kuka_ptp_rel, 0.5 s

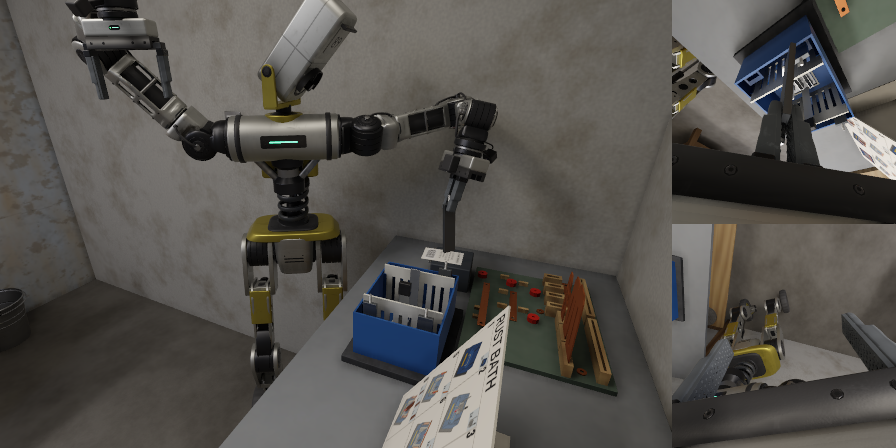R joints -10 138 49 92 -37 112 -141, 313 -255 564, 0 0 -100, 0 -100 0, 110. L joints 65 110 -56 124 -65 83 -60, 282 392 297, 12 -26 -96, 97 25 5, 7. Torso joints 472. Base. Camera 1070 90 601, -92 4 -39, 5 100 -2

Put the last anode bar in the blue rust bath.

L: PTP_REL {A1 -0.73, A2 -11.59, A3 3.89, A4 10.97, A5 -0.26, A6 5.23, A7 -11.70}
L: GRIP(0.4)
